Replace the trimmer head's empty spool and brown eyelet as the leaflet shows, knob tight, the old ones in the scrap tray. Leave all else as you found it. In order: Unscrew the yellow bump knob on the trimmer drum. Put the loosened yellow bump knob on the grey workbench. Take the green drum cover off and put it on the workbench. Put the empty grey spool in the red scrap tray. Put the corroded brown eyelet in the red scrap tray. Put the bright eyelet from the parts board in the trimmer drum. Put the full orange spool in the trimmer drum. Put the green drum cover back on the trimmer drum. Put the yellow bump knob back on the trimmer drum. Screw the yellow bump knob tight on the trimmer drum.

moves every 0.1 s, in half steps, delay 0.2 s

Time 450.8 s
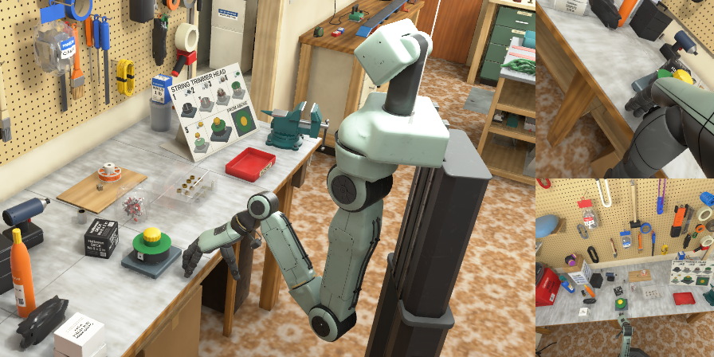C530 R486774583500600500400500502115t519487648i527625649m505626650r484626645e567767540

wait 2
R500498500
R500494500
R500492500e500492500
R500494500e503490497
R500496500e503492497
hold
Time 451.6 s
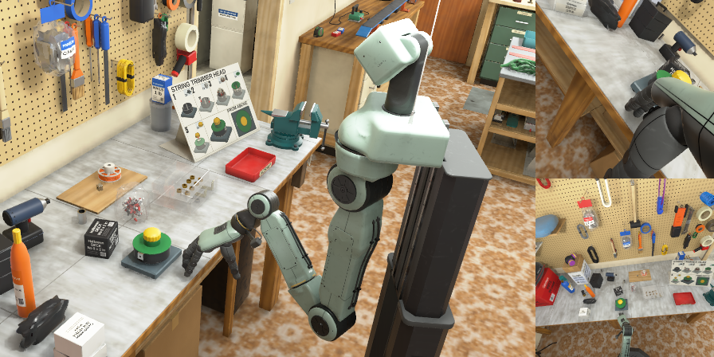C530 R486772583500600500400500502115t519487648i527625649m505626650r484626645e567766540

hold
R470478483491510505500
R442456467480520511500
R432448460477524513500
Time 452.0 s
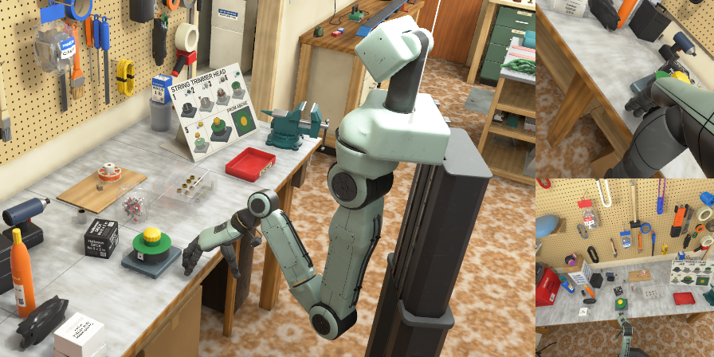C530 R486772583500600500400500502115t519487648i527625649m505626650r484626645e567765540

R432448460477524513500
R433448459477524513500
R434448461476524515500
R434450461476522515500
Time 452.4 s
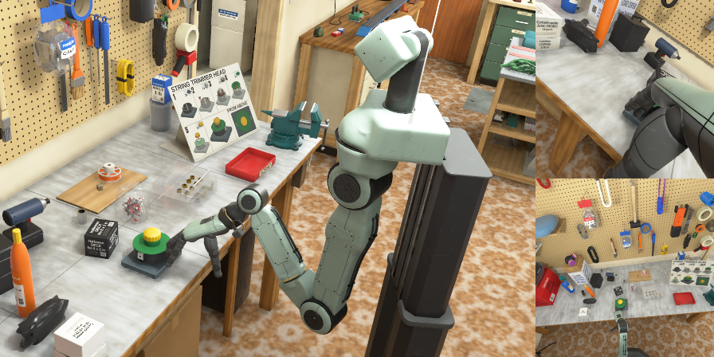C530 R470760574489598484403492522115t519487648i527625649m505626650r484626645e558765546

R433450459477522513500
R433450459477524513500
R433450459477524513500
R435450458477524513500
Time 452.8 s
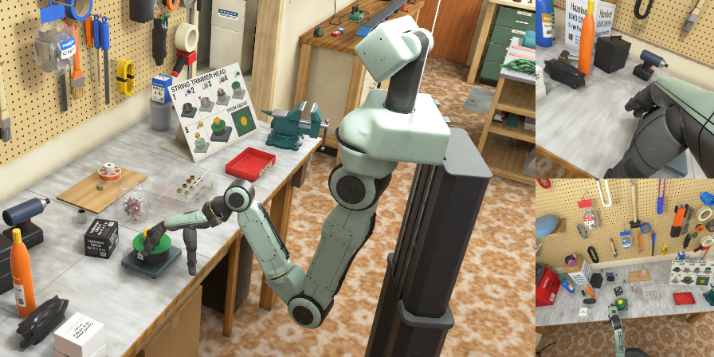C530 R456750566477593472408489538115t519487648i527625649m505626650r484626645e552764548

R436450459476524515500
R434450461476524515500
R435452458477522513500
R433452456479522515500
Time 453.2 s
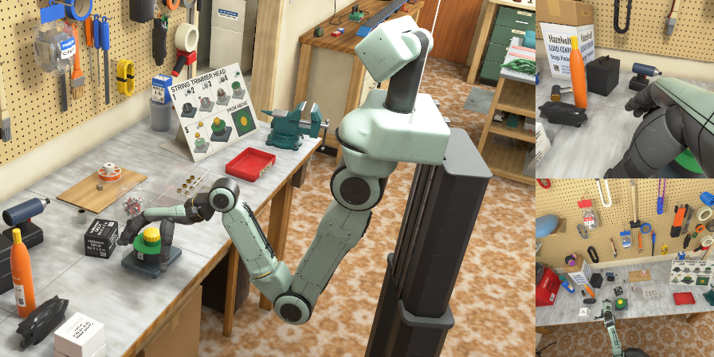C530 R441738556462584462418489557115t519487648i527625649m505626650r484626645e542762548

R435452458477524513500
R435450458477524513500
R435450458477524513500
R433452456477524513500
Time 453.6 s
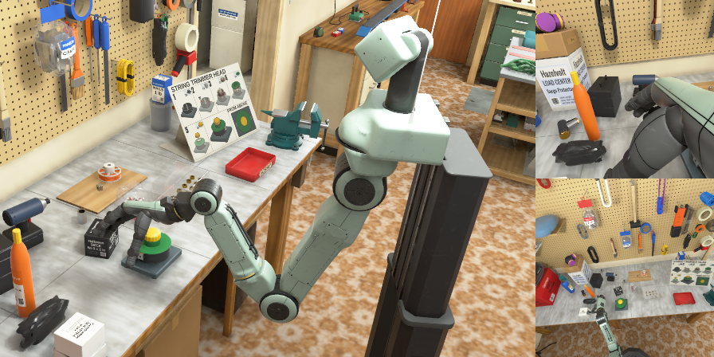C530 R423726546445571456433493574115t519487648i527625649m505626650r484626645e528758544

R439456460479522512500
R464472475489514509500
R491490492
R501498502498500501500
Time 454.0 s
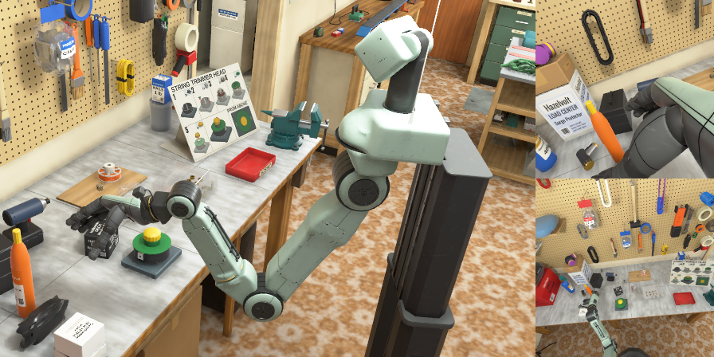C530 R410716538432559456445500584115t519487648i527625649m505626650r484626645e520754540

hold
R500500500
hold
hold
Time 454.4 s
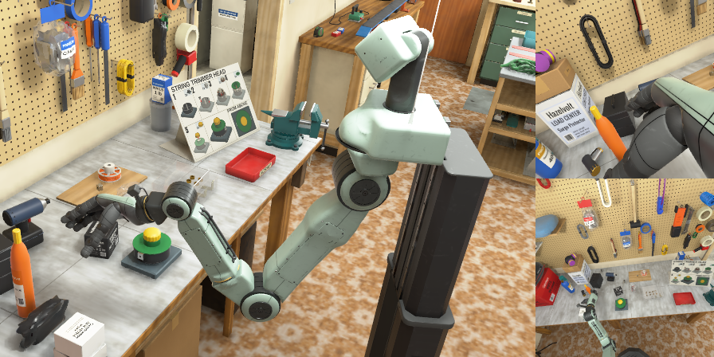C530 R409714537431557456447501585115t519487648i527625649m505626650r484626645e519753539

hold
hold
hold
hold
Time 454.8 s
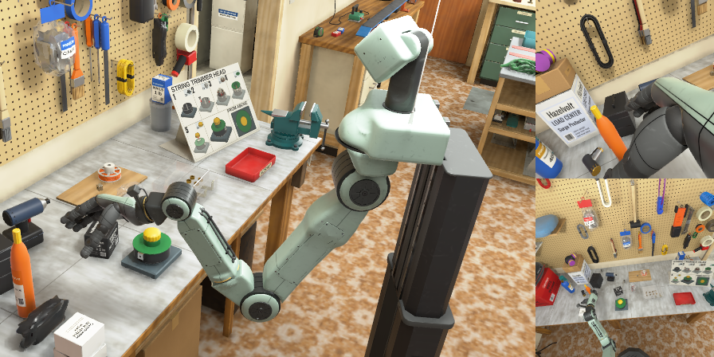C530 R408715537431557456447500585115t519487648i527625649m505626650r484626645e519753539

hold
E500497
E500480
E500452
E500418
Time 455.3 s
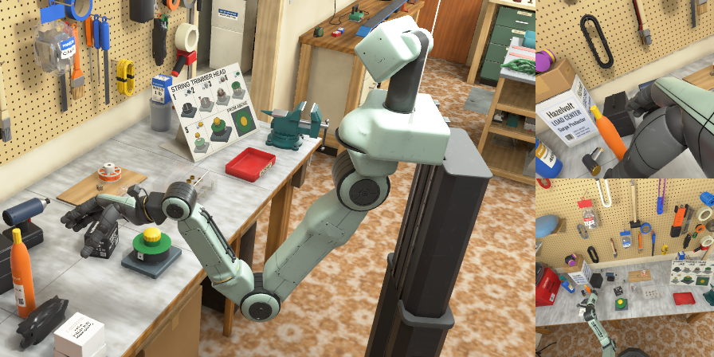C530 R408715537431557456447500585115t519487648i527625649m505626650r484626645e519753539

E500389
E500367
E500357
E500358
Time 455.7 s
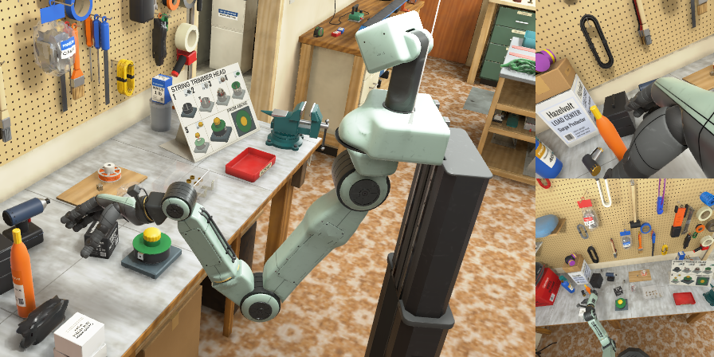C530 R408715537431557456447500585115t519487648i527625649m505626650r484626645e519753539

E500371
E500395
E500427
hold
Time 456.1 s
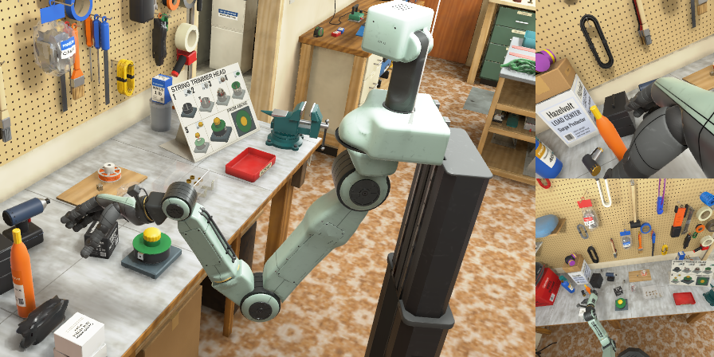C530 R408715537431557456447500585115t519487648i527625649m505626650r484626645e519753539

hold
hold
hold
hold
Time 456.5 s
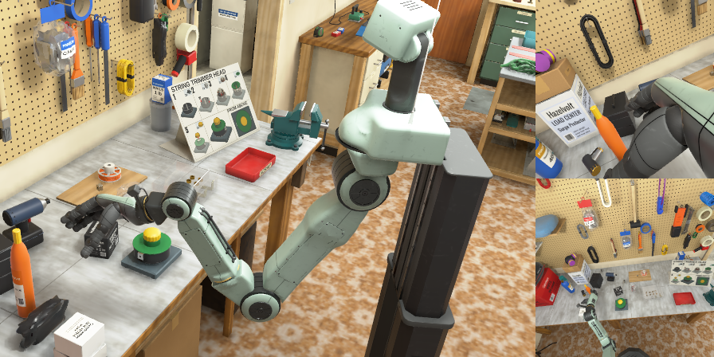C530 R408715537431557456447500585115t519487648i527625649m505626650r484626645e519753539

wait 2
E506505
E525522
E554549
E586579
E614605
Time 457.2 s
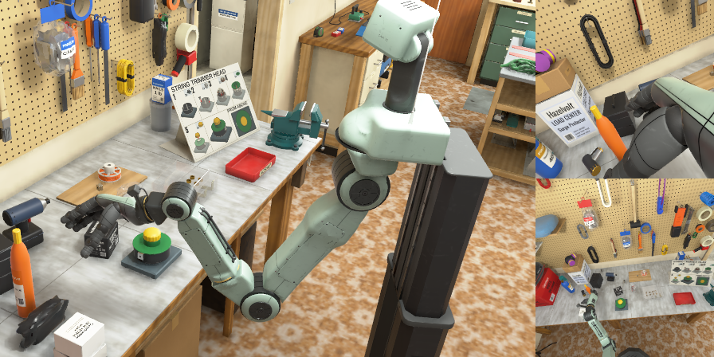C530 R408715537431557456447500585115t519487648i527625649m505626650r484626645e519753539

E635624
E646634
E646633
E634622
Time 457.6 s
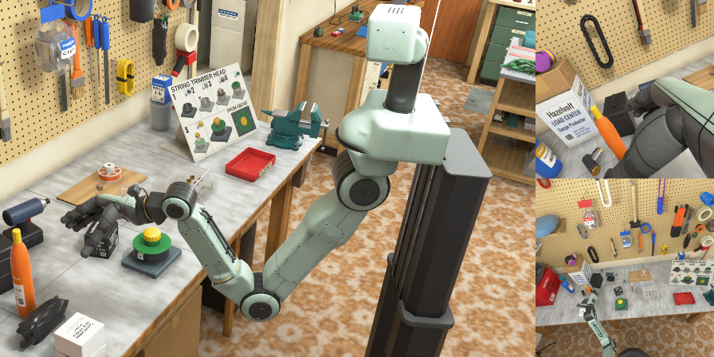C530 R408715537431557456447500585115t519487648i527625649m505626650r484626645e519753539

E612602
E581575
E547543
hold
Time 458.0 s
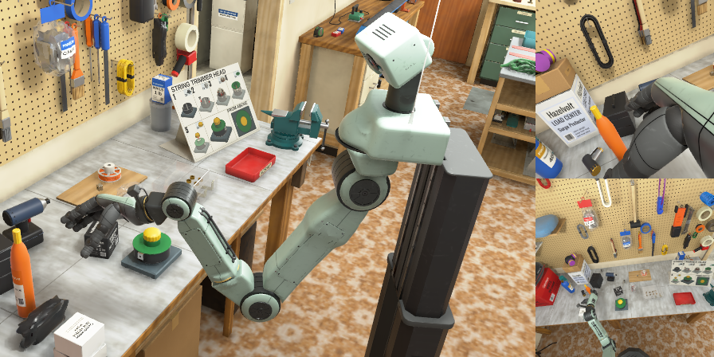C530 R408715537431557456447500585115t519487648i527625649m505626650r484626645e519753539

hold
hold
hold
hold
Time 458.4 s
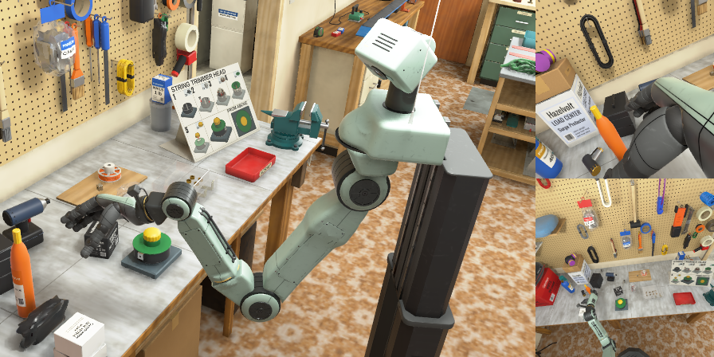C530 R408715537431557456447500585115t519487648i527625649m505626650r484626645e519753539

hold
R500474500
R500448500
R500432500
R500424500
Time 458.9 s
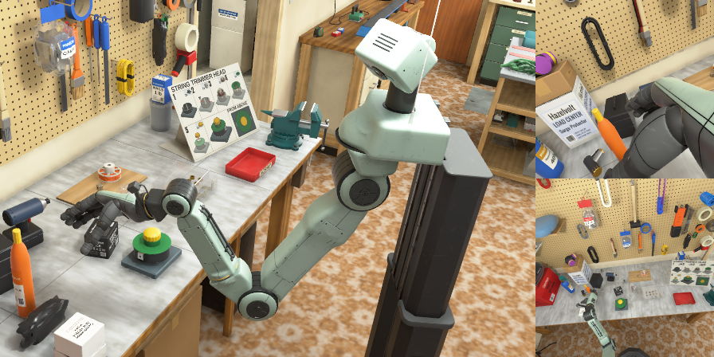C530 R408710537431557456447500585115t519487648i527625649m505626650r484626645e517752539

R500420500
R500422500
R500430500
R500446500
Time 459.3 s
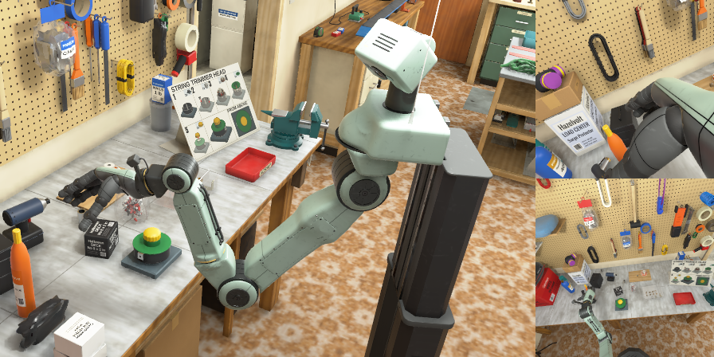C530 R408694537431557456447500585115t519487648i527625649m505626650r484626645e504744539

R500470500
hold
R500498500502500501500
R500500500
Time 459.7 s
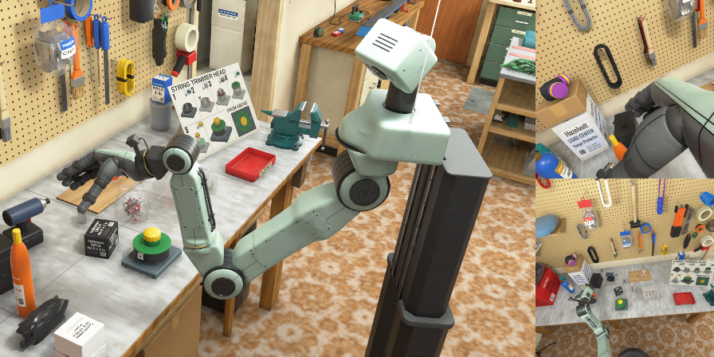C530 R408684537431558456447500585115t519487648i527625649m505626650r484626645e495736538

hold
hold
B500500498
B500500494
B500500489
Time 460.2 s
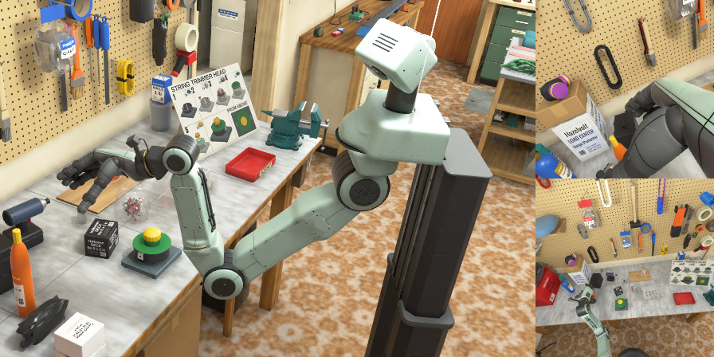C530 R408684537431558457447500585115t519487648i527625649m505626650r484626645e495736538

B500500484
B500500480
R501500503 B500500476
B500500472
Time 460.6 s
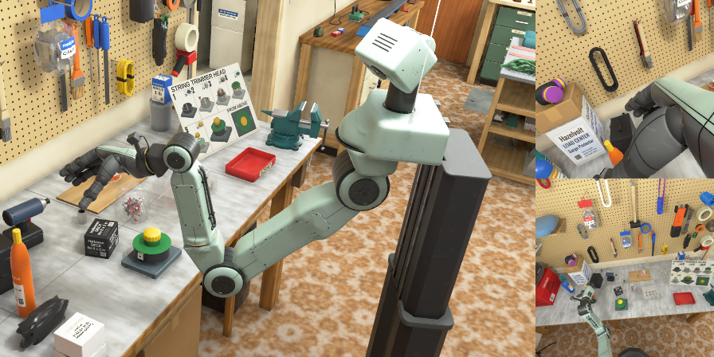C530 R408684544429558460450500587115t519487648i527625649m505626650r484626645e495736542

B500500468
B500500464
R499500502 B501500460
B501500457
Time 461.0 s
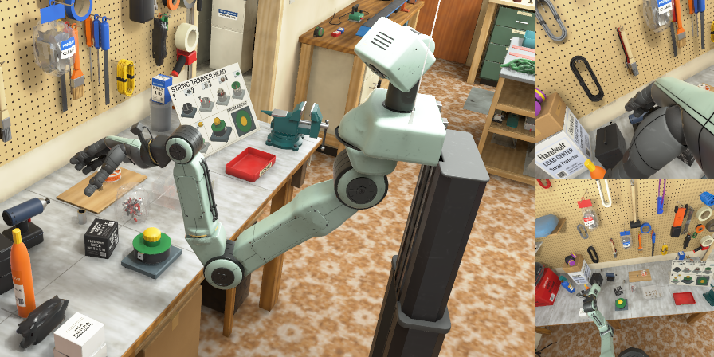C530 R409684557426558465457500590115t519487648i527625649m505626650r484626645e496736549

B500500453
B500500450
B500500447
B500500444
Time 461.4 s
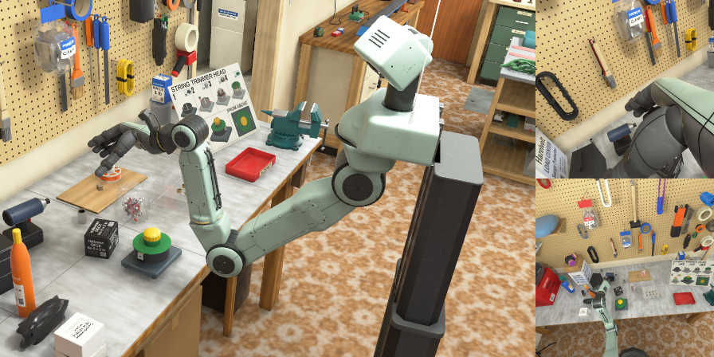C530 R413685581422558475469500595115t519487648i527625649m505626650r484626645e497736561

B500500442
R502500502 B501500439
B501500437
B500500435
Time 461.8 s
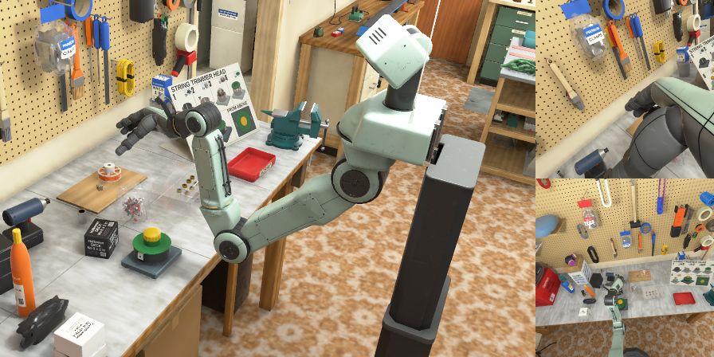C530 R424684614419558491488500599115t519487648i527625649m505626650r484626645e504736580

B500500434
R502498498500502500500 B500500433
B500500432
B500500431
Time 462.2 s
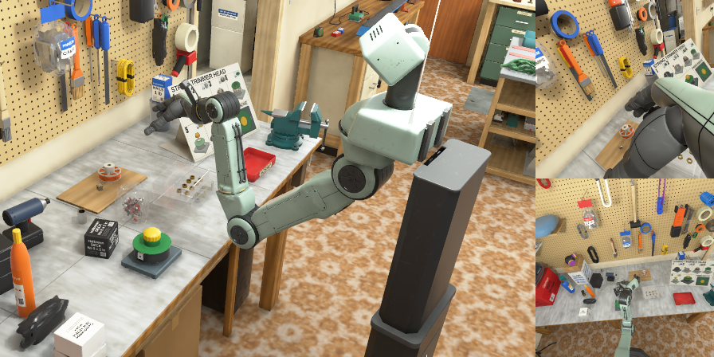C530 R442684645419558507509500600115t519487648i527625649m505626650r484626645e514736596

B501500429
R500500502 B501500429
B500500430
B500500431
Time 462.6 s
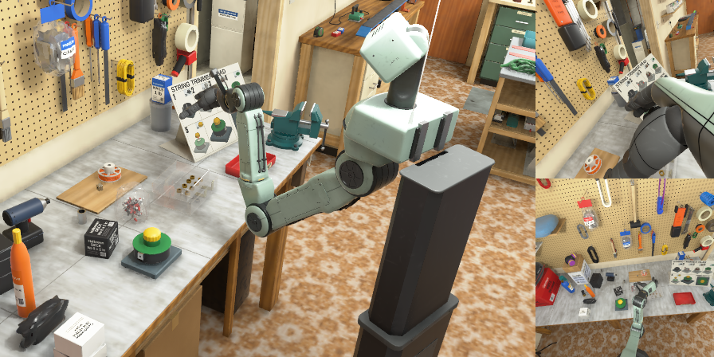C530 R468684674422558525531500595115t519487648i527625649m505626650r484626645e527736610

B500500431
B500500431
B501500432
B501500434
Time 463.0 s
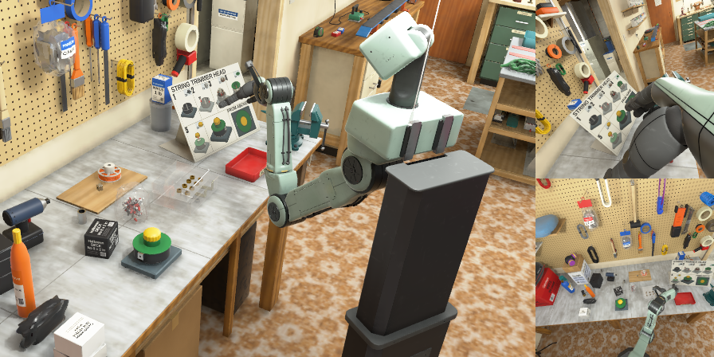C530 R495684694428558539548500588115t519487648i527625649m505626650r484626645e539736619

B500500437
R499500498 B500500438
B500500440
B500500442
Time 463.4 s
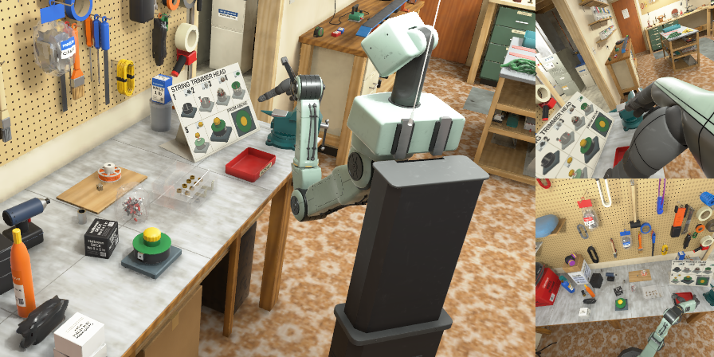C530 R528685710438558553565500576115t519487648i527625649m505626650r484626645e556736627

B500500445
B501500448
B501500452
B500500455
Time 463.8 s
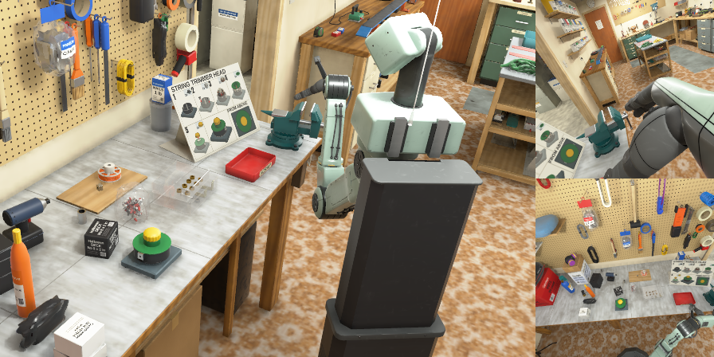C530 R559684717448558563577500563115t519487648i527625649m505626650r484626645e572736631

R498500499 B500500458
B500500461
B500500465
B500500470
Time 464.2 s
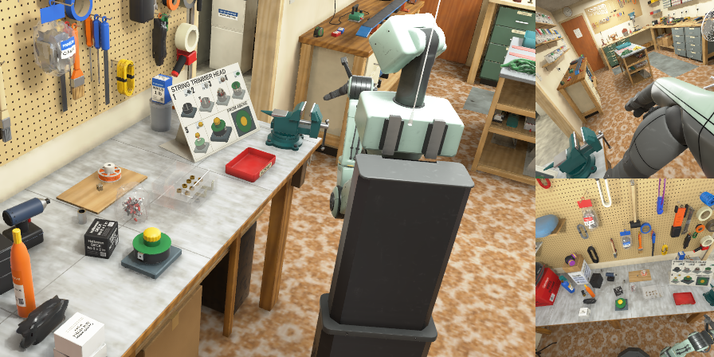C530 R584685719458558570586500552115t519487648i527625649m505626650r484626645e585736632

B500500474
R497498501 B500500478
B500500482
R497500501500498500500 B500500486
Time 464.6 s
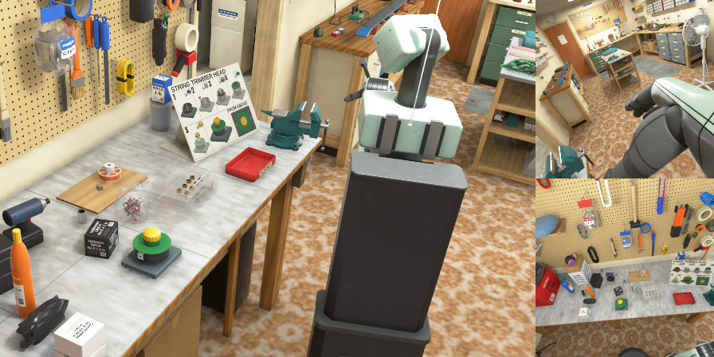C530 R602685719465558574590500543115t519487648i527625649m505626650r484626645e593736632

B500500491
B500500495
B502500500
B507500507
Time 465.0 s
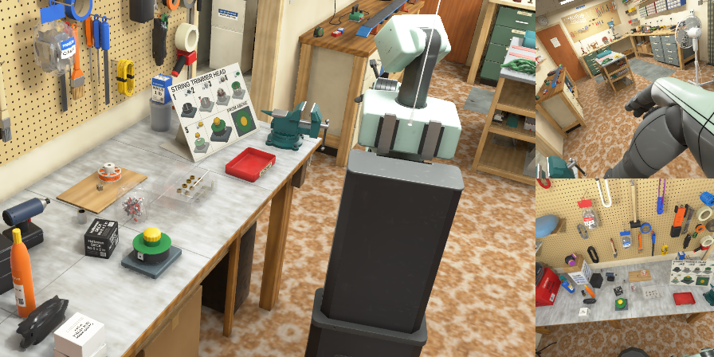C530 R609684718467558575592500540115t519487648i527625649m505626650r484626645e598736632

R500500500 B514500515
B522501522
R497504507 B529501529
B535501534
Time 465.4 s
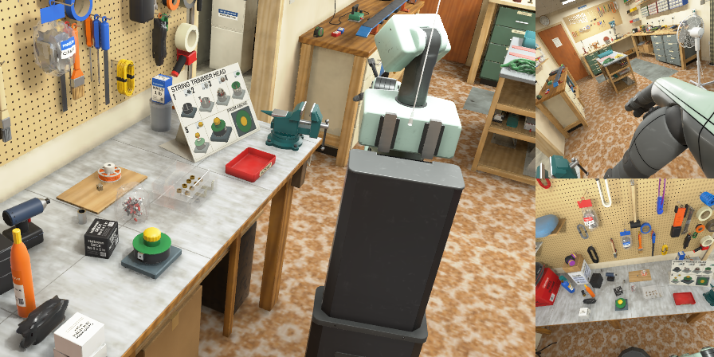C530 R606684720466557575591500542115t519487648i527625649m505626650r484626645e596736635

B541502540
B546502547
B550502550
B555503554
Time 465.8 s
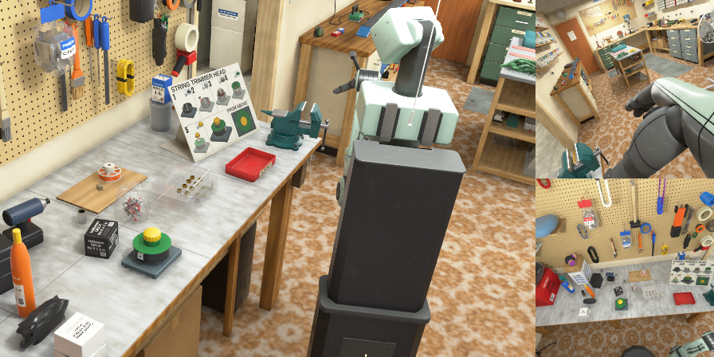C530 R589684737458557570586500551115t519487648i527625649m505626650r484626645e588736651

B559503559
R496502502 B561503560
B561504561
B562504562
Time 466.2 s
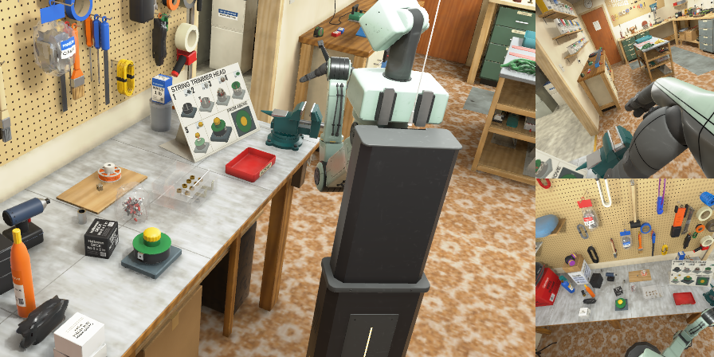C530 R558684759447557562576500565115t519487648i527625649m505626650r484626645e571736673

B562504561
B561504559
B559503557
B556503554
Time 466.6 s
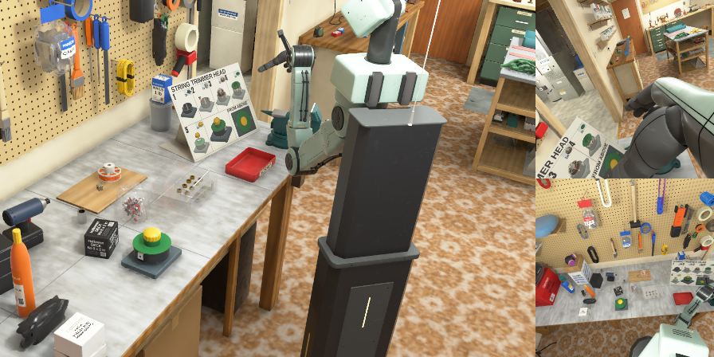C530 R518684777436558551562500578115t519487648i527625649m505626650r484626645e548736695

B552503552
B547503547
B542502541
B536502535
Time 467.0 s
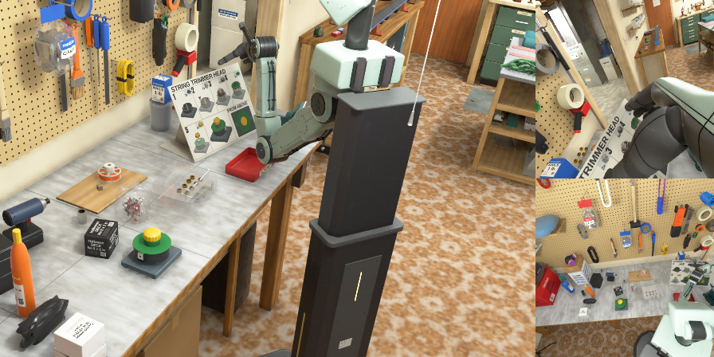C530 R480685787428558539548500588115t519487648i527625649m505626650r484626645e524736711

R504498498 B530501529
B523501521
R506496498 B516501516
B509501510
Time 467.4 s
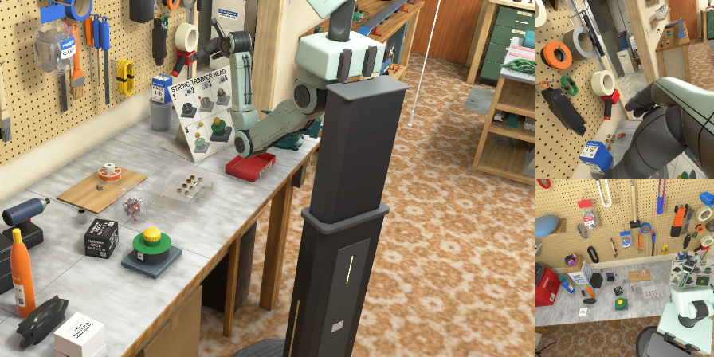C530 R454685790424558531537500593115t519487648i527625649m505626650r484626645e507736720

hold
R504498499
hold
hold
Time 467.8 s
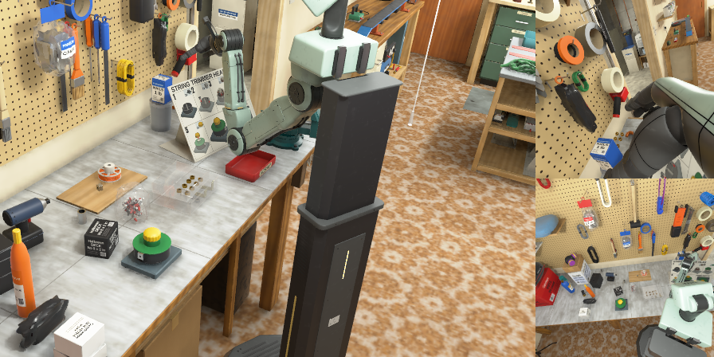C530 R448685790424558529535500594115t519487648i527625649m505626650r484626645e502736722

hold
hold
hold
hold
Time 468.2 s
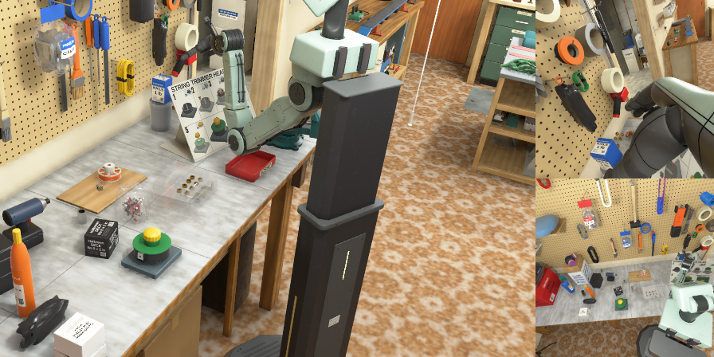C530 R448684790423558528535500594115t519487648i527625649m505626650r484626645e502736722

hold
hold
R500498500 B500500500
R500488500e500488500
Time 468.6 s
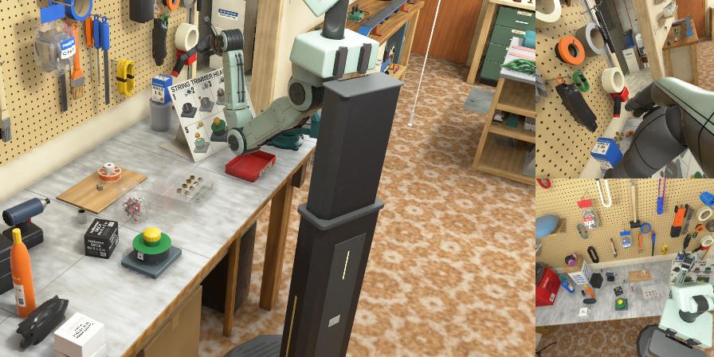C530 R448684790423558528534500594115t519487648i527625649m505626650r484626645e502736722

R500474500e500474500
R500462500e500462500
R500452500e497454503
R500446500e494450507
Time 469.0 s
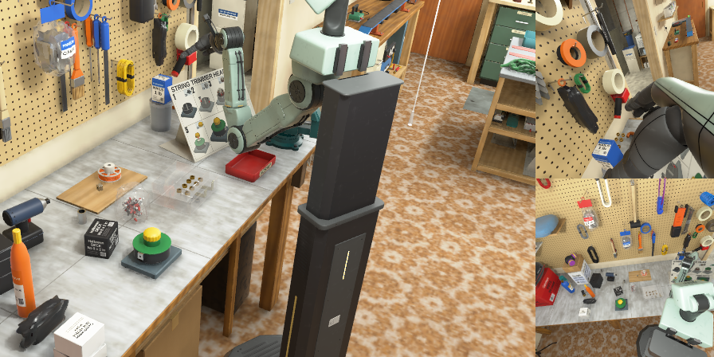C530 R448681790423558528534500594115t519487648i527625649m505626650r484626645e502733722

R500458500e499458503
R500464500e501462497
R502460499e500460500
R502458499e498460501
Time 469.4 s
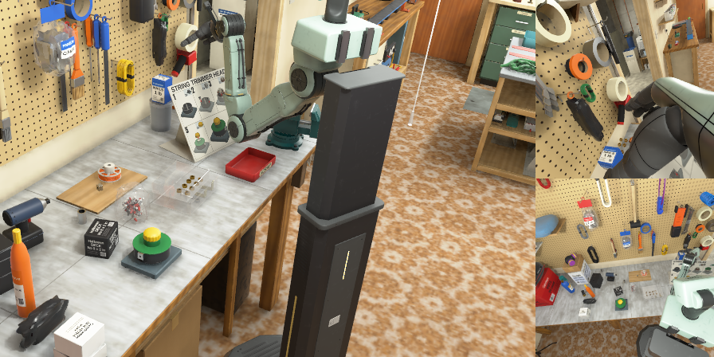C530 R448671790423558528534500594115t519487648i527625649m505626650r484626645e501723723

R500460500e500460500
R500460500e499460498
R500462500e501462497
R500462500e501462497
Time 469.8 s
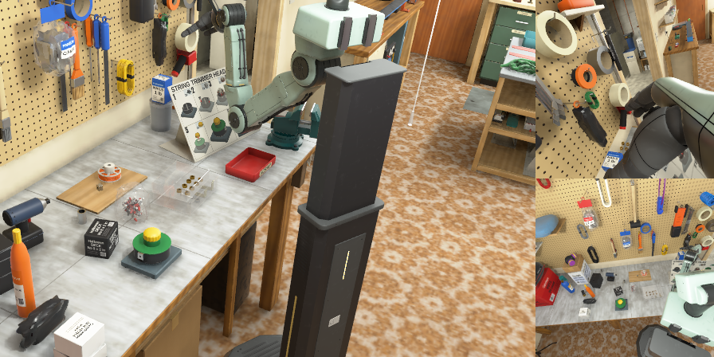C530 R448662790423558528534500594115t519487648i527625649m505626650r484626645e501714723

R500462500e501462497
R500470500e506468493
R500484500e506482493
hold
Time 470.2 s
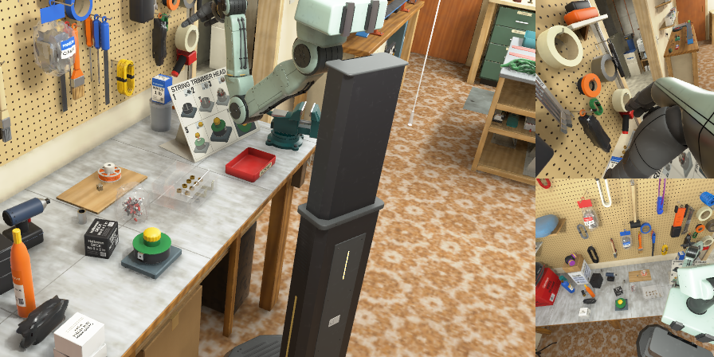C530 R448653790423558528534500594115t519487648i527625649m505626650r484626645e501705723

hold
hold
hold
hold
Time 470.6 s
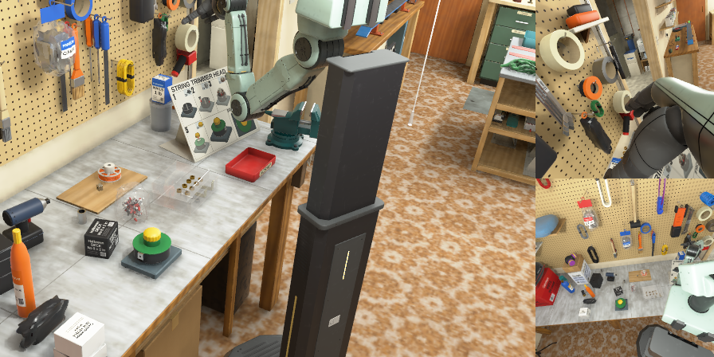C530 R448651790423558528534500594115t519487648i527625649m505626650r484626645e502703722

hold
Ri501500500r500490501
Ri502500500m501500500r500456495
Ri503500500m502500500r502427464
Rm503500500r503439441
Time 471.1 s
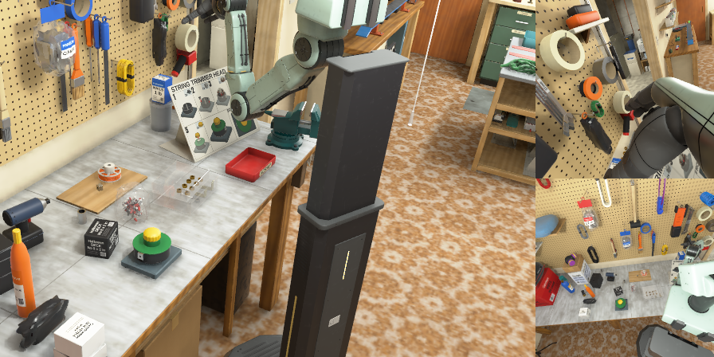C530 R448651790423558528534500594115t519487648i528625649m505626650r484619646e502703722

Rr503472448
Rr501496472
Rr500500490
Rr500500495
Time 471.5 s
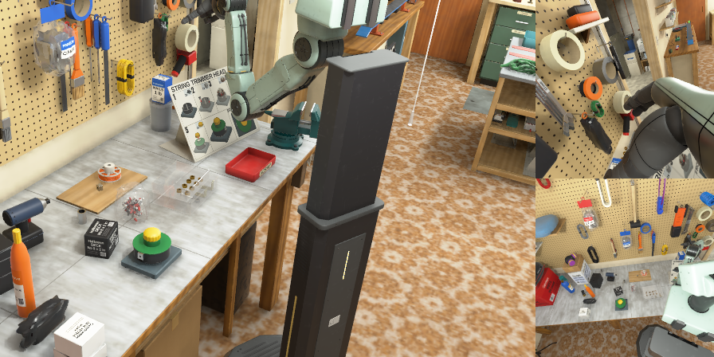C530 R448651790423558528534500594115t520487647i530625649m508626650r487548585e502703722

R492508490499496498500
R480524473499486492500
R466540455498478488500i500498501
R458552439497472486500t500505501i500496501m500498500r500500499
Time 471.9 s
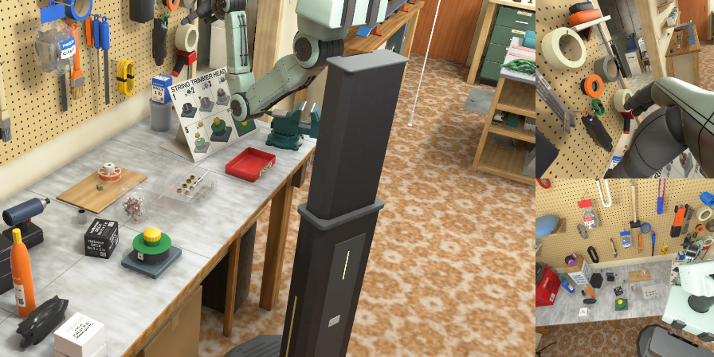C530 R446654787424560524530499595115t520487647i530625649m508626650r487548580e502704720

R459556430499470485500t500501501m500499500
R461554425499470485500t500503501i500497500m500496500
R466552419501472485500t500505501i500496500m500495500
R469552416501472485500m500495500
